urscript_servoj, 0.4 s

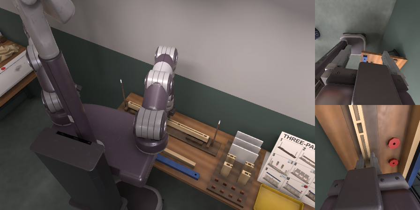R joints -9 74 7 98 3 -1 106, 408 -136 79, 1 0 -100, -99 17 -1, 19. L joints 41 28 45 105 1 3 38, 271 374 203, -1 -1 -100, 99 -17 -1, 94. Torso joints 899. Base. Camera -400 -393 1276, 58 22 -78, 34 -94 -2
servoj([-0.1502, 1.2986, 0.1278, 1.7183, 0.0485, -0.0107, 1.8435]) # right
rq_move(204) # right
servoj([0.7239, 0.4876, 0.7818, 1.8363, 0.0095, 0.0453, 0.6704]) # left
rq_move(0) # left
set_torso([0.899])
set_base([0.000, 0.000, 0.0000])

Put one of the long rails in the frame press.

servoj([-0.1501, 1.3220, 0.1444, 1.6822, 0.0129, -0.0143, 1.8787]) # right
rq_move(255) # right
servoj([0.7242, 0.4877, 0.7821, 1.8362, 0.0109, 0.0450, 0.6686]) # left
